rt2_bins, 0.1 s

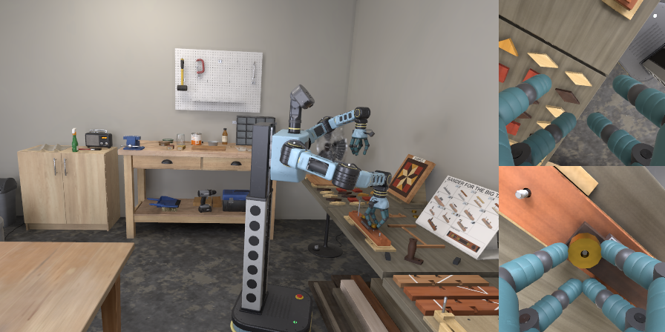R 482 -124 73, 0 0 -100, -85 53 0, 23, tips 17 -18 130, 19 22 131, -19 7 131, -19 -7 131. L 393 251 347, 0 -1 -100, -69 -73 0, 48, tips 19 32 131, 19 -32 131, -19 -13 131, -19 13 131. Base. Camera 236 -1767 660, -22 95 -21, 97 23 4

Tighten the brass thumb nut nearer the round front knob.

0 128 128 128 128 128 128 163 128 124 128 128 131 128 128 134 128 128 122 128 128 128 128 128 128 128 145 128 128 128 128 128 128 128 128 128 128 128 128 128 128 128
